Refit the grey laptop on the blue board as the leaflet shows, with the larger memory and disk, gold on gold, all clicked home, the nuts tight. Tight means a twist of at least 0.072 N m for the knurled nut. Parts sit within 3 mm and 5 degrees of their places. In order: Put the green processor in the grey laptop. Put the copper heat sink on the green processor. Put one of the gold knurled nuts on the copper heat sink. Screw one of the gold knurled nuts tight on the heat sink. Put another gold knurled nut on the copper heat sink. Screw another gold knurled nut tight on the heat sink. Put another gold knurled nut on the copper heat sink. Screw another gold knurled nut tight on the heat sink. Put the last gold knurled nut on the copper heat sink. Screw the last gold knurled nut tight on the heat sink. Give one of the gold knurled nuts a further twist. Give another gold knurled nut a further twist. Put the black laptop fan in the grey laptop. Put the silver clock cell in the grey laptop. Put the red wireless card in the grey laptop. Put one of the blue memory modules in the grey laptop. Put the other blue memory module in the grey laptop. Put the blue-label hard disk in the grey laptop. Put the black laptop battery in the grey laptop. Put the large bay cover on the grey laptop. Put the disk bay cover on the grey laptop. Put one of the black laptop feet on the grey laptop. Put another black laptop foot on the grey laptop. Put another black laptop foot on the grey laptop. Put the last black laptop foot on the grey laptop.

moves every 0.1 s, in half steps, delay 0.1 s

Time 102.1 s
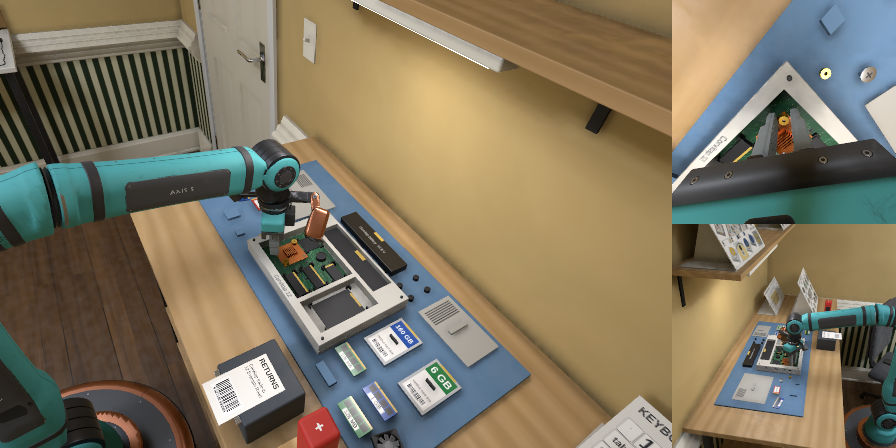C542 R481676421500600500478500597019

R499498496502398500500
R499498497502444501490
R498498499500510500500
R497498500500570500500
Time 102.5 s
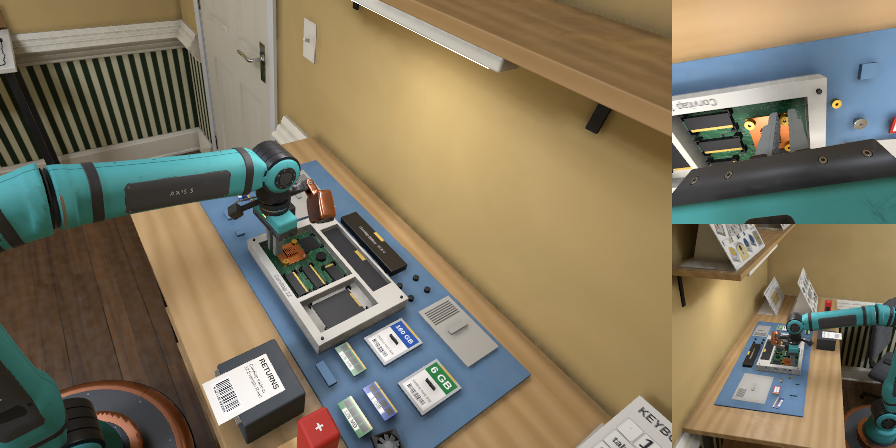C542 R481676420500600500441500580012

R496498502500610500495
R496498503500628500500
R497498503500634500500
R498498502500634500500
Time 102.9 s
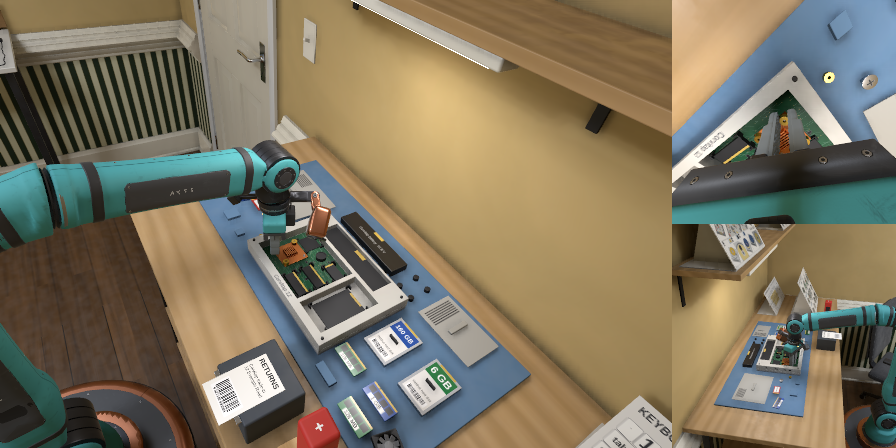C542 R481676421500600500509500600012

R500498502500634500500
R501498502500634500500
R500498500500614500500
R500498500500580500500
